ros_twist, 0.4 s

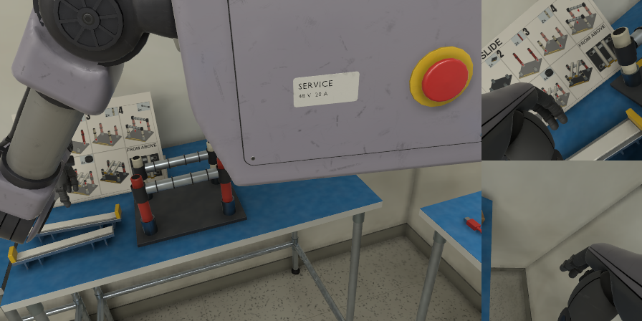R 606 -246 1098, -6 -19 -98, 86 -50 4, 96, tips 15 -12 123, 26 105 124, 5 106 125, -16 106 122, -40 102 103. L 484 570 981, 0 -1 -100, -99 -14 0, 51, tips 15 -14 124, 23 -80 125, 5 -80 125, -11 -40 66, -27 -38 59. Base. Camera -366 105 1558, 85 1 -53, -5 -99 -9

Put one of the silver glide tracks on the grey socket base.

right_twist: {linear: {x: 0.000, y: 0.000, z: 0.000}, angular: {x: 0.00, y: 0.00, z: 0.00}}
right_gripper: {position: 0.096}
right_thumb: {thumb_x: 0.000, thumb_y: 0.000, thumb_z: 0.000}
right_index: {index_x: 0.000, index_y: 0.000, index_z: 0.000}
right_middle: {middle_x: 0.000, middle_y: 0.000, middle_z: 0.000}
right_ring: {ring_x: 0.000, ring_y: 0.000, ring_z: 0.000}
right_little: {little_x: 0.000, little_y: 0.000, little_z: 0.000}
left_twist: {linear: {x: 0.001, y: 0.029, z: -0.131}, angular: {x: 0.00, y: 0.01, z: -0.01}}
left_gripper: {position: 0.051}
left_thumb: {thumb_x: 0.000, thumb_y: 0.000, thumb_z: 0.000}
left_index: {index_x: 0.000, index_y: 0.000, index_z: 0.000}
left_middle: {middle_x: 0.000, middle_y: 0.000, middle_z: 0.000}
left_ring: {ring_x: 0.000, ring_y: 0.000, ring_z: 0.000}
left_little: {little_x: 0.000, little_y: 0.000, little_z: 0.000}
cmd_vel: {linear: {x: 0.000, y: 0.000}, angular: {z: 0.000}}
